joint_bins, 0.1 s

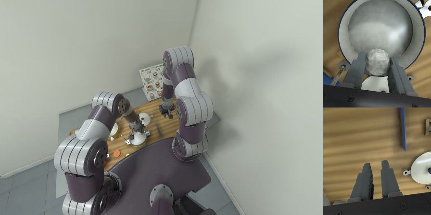R joints 10 22 35 116 1 7 -9, 337 -238 160, 0 0 -100, 4 100 0, 18. L joints -36 40 40 90 0 10 -12, 339 -13 76, 0 0 -100, 73 68 0, 40. Torso joints 822. Base. Camera 4 -32 884, 47 -24 -85, -45 -89 0

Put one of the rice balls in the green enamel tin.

128 128 128 128 128 128 128 50 128 133 129 124 128 126 128 105 128 128 128 128
